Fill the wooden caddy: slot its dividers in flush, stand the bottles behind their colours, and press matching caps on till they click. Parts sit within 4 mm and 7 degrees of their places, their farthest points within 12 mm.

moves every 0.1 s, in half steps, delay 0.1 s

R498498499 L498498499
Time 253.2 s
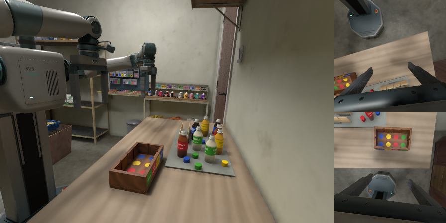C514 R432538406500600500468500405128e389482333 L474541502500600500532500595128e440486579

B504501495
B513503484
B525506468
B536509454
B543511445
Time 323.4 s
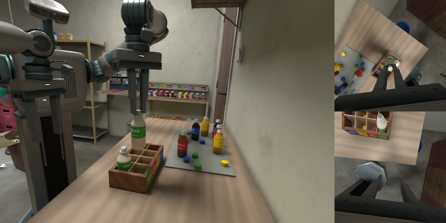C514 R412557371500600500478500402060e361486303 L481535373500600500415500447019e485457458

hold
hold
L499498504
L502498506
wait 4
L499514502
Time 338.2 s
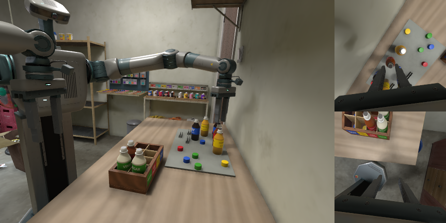C514 R412556371500600500478500402060e361486303 L571563450500600500416500446035e506485506

L498502501
hold
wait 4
L496496499
L495496497
hold
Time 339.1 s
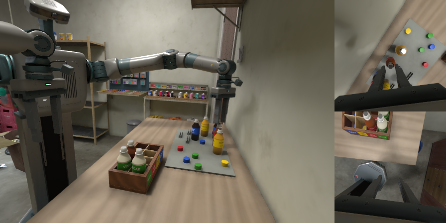C514 R412556371500600500478500402060e361486303 L571564450500600500416500446035e506485506

hold
hold
hold
L496508501
L494516502
L494524502
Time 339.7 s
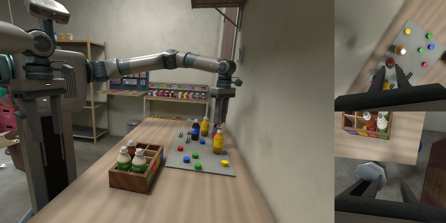C514 R412556371500600500478500402060e361486303 L571564450500600500416500446035e506485506

L496524501
L498516501
L498508501
hold
L496498501500500500465
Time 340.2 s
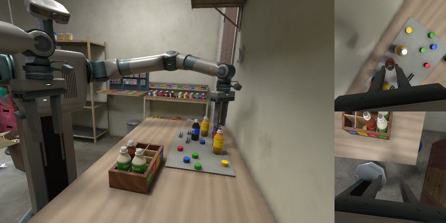C514 R412556371500600500478500402060e361486303 L570568450500600500416500446035e506487506

hold
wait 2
L498496499
L498484499
L496464499
L493430498
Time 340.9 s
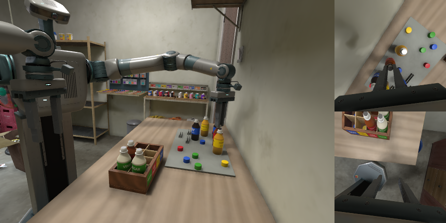C514 R412556371500600500478500402060e361486303 L570567450500600500416500446019e506487506

L488398495e492452486
L476376484
L460370472
L437382456
L418400443
